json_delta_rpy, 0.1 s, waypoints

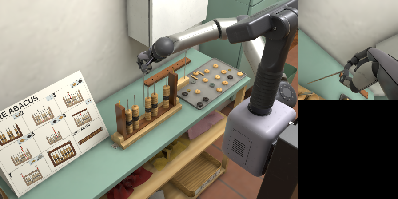R 560 -13 237, 7 -2 -100, 99 -13 7, 0, tips 14 32 91, 16 44 92, 6 38 52, -8 36 47. Base. Camera -266 753 1086, 54 -52 -66, -69 -72 0

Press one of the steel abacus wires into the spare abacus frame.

{"arm": {"position": {"x": -3.7, "y": 48.0, "z": 0.0}, "rotation": {"roll": 0.4, "pitch": -0.2, "yaw": 7.4}, "thumb": {"thumb_x": 1.1, "thumb_y": 10.1, "thumb_z": -6.3}, "index": {"index_x": 1.5, "index_y": -10.6, "index_z": -7.4}, "middle": {"middle_x": 0.0, "middle_y": -0.5, "middle_z": 0.7}, "ring": {"ring_x": 0.0, "ring_y": -0.9, "ring_z": 0.8}}}
